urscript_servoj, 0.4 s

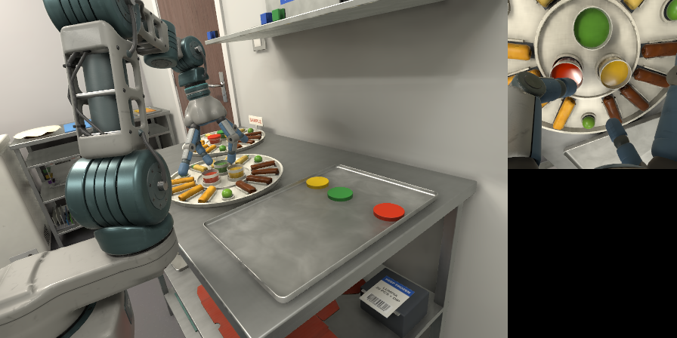R joints 9 -60 8 104 26 70 95, 481 183 83, 6 -16 -99, 37 -91 17, 59, tips 0 -39 158, 122 0 140, 0 39 158, -122 0 140. Torso joints 469. Base. Camera 187 -472 320, 48 80 -37, 82 -56 -14
servoj([0.1569, -1.0555, 0.1470, 1.8171, 0.4497, 1.2301, 1.6614])
rq_move(161)
set_thumb([0.000, -0.039, 0.158])
set_index([0.122, 0.000, 0.140])
set_middle([0.000, 0.039, 0.158])
set_ring([-0.122, 0.000, 0.140])
set_torso([0.469])
set_base([0.000, 0.000, 0.0000])

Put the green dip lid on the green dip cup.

servoj([0.3390, -0.9244, 0.1519, 1.8126, 0.2970, 1.1836, 1.4488])
rq_move(160)
set_thumb([0.000, -0.040, 0.158])
set_index([0.123, 0.000, 0.139])
set_middle([0.000, 0.040, 0.158])
set_ring([-0.124, 0.000, 0.138])
set_base([0.000, 0.000, -0.0002])
